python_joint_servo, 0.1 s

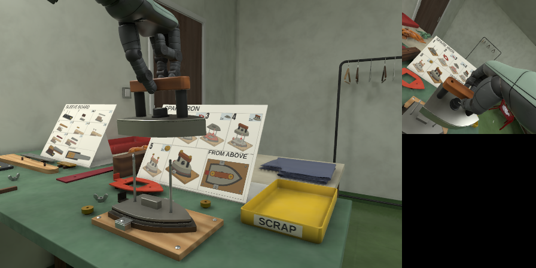R joints 24 4 128 13 -78 -13, 588 -150 1153, 31 -7 -95, 94 -11 31, 25, tips 19 32 149, 31 76 150, 8 77 149, -13 51 67. Torso joints 823. Base. Camera 165 -450 1108, 89 44 -12, 44 -90 0
arm.servo_j([0.414, 0.076, 2.226, 0.220, -1.360, -0.235])
arm.gripper.move(0.025)
arm.move_thumb(0.019, 0.032, 0.149)
arm.move_index(0.031, 0.076, 0.150)
arm.move_middle(0.008, 0.077, 0.149)
arm.move_ring(-0.013, 0.051, 0.067)
torso.move(0.823)
base.move(0.000, 0.000, 0.000)

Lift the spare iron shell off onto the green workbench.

arm.servo_j([0.548, 0.078, 2.234, 0.326, -1.397, -0.329])
arm.gripper.move(0.011)
arm.move_thumb(0.022, 0.058, 0.141)
arm.move_index(0.029, 0.062, 0.146)
arm.move_middle(0.007, 0.068, 0.145)
